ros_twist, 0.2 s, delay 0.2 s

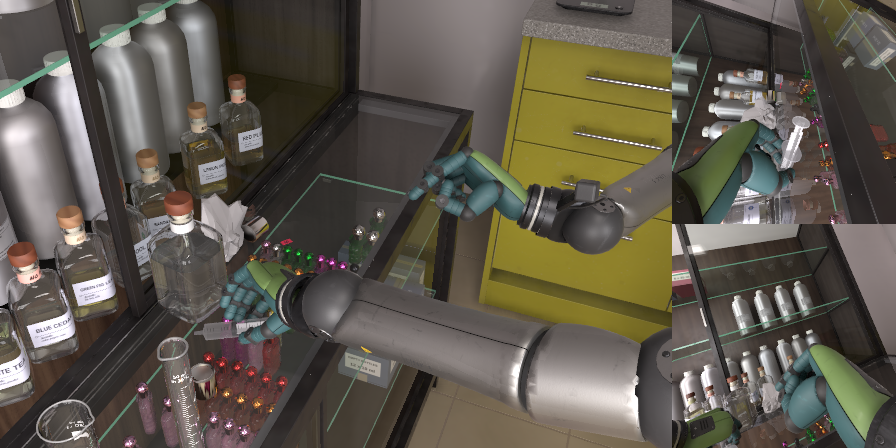R 621 43 152, 81 54 -24, 57 -62 54, 0, tips 21 44 80, 17 48 124, 6 43 75, -10 40 66, -23 38 60. L 783 218 16, 61 18 -77, -40 91 -11, 14, tips 14 -33 124, 21 -62 125, 4 -62 126, -12 -56 122, -28 -58 109. Camera 443 760 645, 30 -75 -59, -93 -38 0

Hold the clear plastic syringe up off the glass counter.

right_twist: {linear: {x: 0.032, y: -0.002, z: -0.032}, angular: {x: 0.10, y: 0.09, z: -0.04}}
right_gripper: {position: 0.000}
right_thumb: {thumb_x: 0.000, thumb_y: 0.000, thumb_z: 0.000}
right_index: {index_x: 0.000, index_y: 0.000, index_z: 0.000}
right_middle: {middle_x: 0.000, middle_y: 0.000, middle_z: 0.000}
right_ring: {ring_x: 0.000, ring_y: 0.000, ring_z: 0.000}
right_little: {little_x: 0.000, little_y: 0.000, little_z: 0.000}
left_twist: {linear: {x: -0.003, y: -0.002, z: 0.102}, angular: {x: 0.12, y: 0.15, z: 0.13}}
left_gripper: {position: 0.000}
left_thumb: {thumb_x: -0.001, thumb_y: 0.011, thumb_z: 0.005}
left_index: {index_x: -0.001, index_y: -0.006, index_z: 0.004}
left_middle: {middle_x: 0.000, middle_y: 0.000, middle_z: 0.000}
left_ring: {ring_x: 0.000, ring_y: 0.000, ring_z: 0.000}
left_little: {little_x: 0.000, little_y: 0.000, little_z: 0.000}
